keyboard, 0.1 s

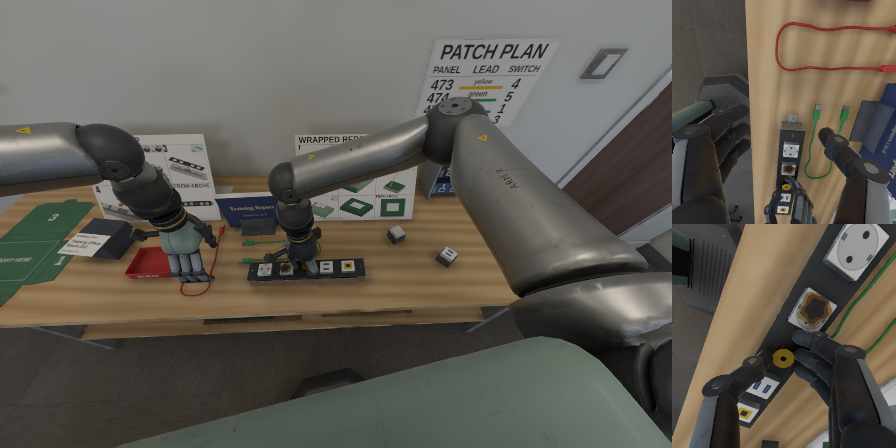R -87 579 324, 0 100 0, -61 0 80, 24, tips 0 -22 145, 23 19 146, 0 20 146, -23 19 146. L -322 485 287, 0 100 0, -5 0 100, 80, tips 0 50 145, 23 -48 147, 0 -48 147, -23 -48 147. Base. Head -12 50. Camera 1425, 0 77 64, 100 0 0

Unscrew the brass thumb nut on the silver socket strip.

R> f1 q11 x9 thumb 0 9 -3 index 0 -5 -1 middle 0 -6 -1 ring 0 -6 -1 L> x1
